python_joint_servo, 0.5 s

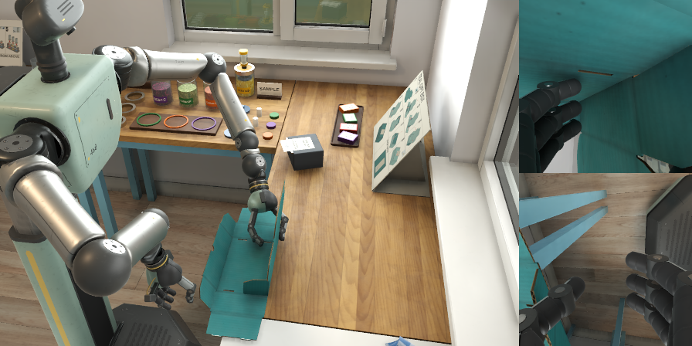R joints 85 43 -125 134 -55 -41 -8, 339 -169 826, 22 8 -97, -98 2 -22, 40, tips 0 -29 145, 23 28 146, 0 28 146, -23 28 147. L joints 68 50 -111 98 -5 5 -32, 548 84 837, 33 -74 -59, 93 37 7, 46, tips 0 33 145, 23 -32 146, 0 -31 146, -23 -31 146. Torso joints 776. Base. Camera 742 -1016 1913, -16 79 -60, 98 17 -3
right.servo_j([1.477, 0.746, -2.184, 2.345, -0.965, -0.722, -0.139])
right.gripper.move(0.040)
right.move_thumb(0.000, -0.029, 0.145)
right.move_index(0.023, 0.028, 0.146)
right.move_middle(0.000, 0.028, 0.146)
right.move_ring(-0.023, 0.028, 0.147)
left.servo_j([1.192, 0.875, -1.935, 1.710, -0.085, 0.091, -0.562])
left.gripper.move(0.046)
left.move_thumb(0.000, 0.033, 0.145)
left.move_index(0.023, -0.032, 0.146)
left.move_middle(0.000, -0.031, 0.146)
left.move_ring(-0.023, -0.031, 0.146)
torso.move(0.776)
base.move(0.000, 0.000, 0.000)

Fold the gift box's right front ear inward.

right.servo_j([1.538, 0.734, -2.117, 2.248, -0.990, -0.570, -0.191])
right.move_thumb(0.000, -0.030, 0.145)
right.move_ring(-0.023, 0.028, 0.146)
left.servo_j([1.162, 0.860, -1.944, 1.689, -0.058, 0.076, -0.584])
left.gripper.move(0.044)
left.move_thumb(0.000, 0.031, 0.145)
left.move_index(0.023, -0.038, 0.149)
left.move_ring(-0.023, -0.031, 0.147)
torso.move(0.775)
